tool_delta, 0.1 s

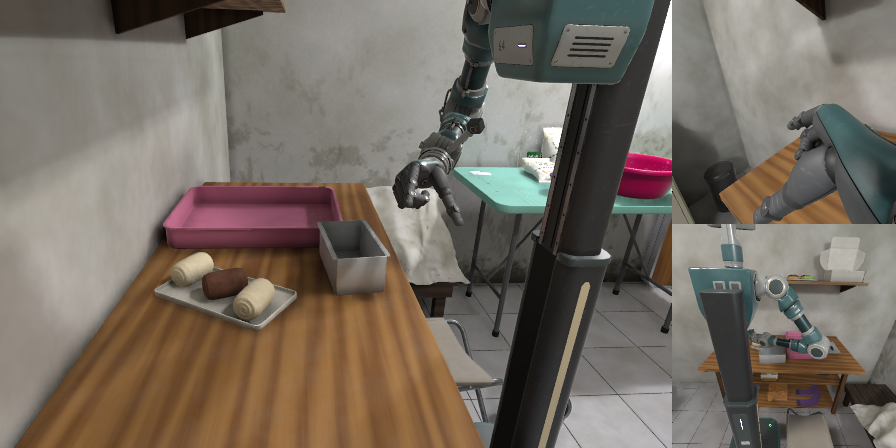R 168 243 678, 13 53 -84, -83 -40 -39, 72, tips 15 -12 123, 15 105 124, 6 44 75, -10 39 69, -22 38 61. Base. Camera 476, 1 37 93, 100 -3 0

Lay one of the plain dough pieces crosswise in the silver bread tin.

R500500500500500500499t500500500i500498501m500500500r500501498l501500499 B500500500
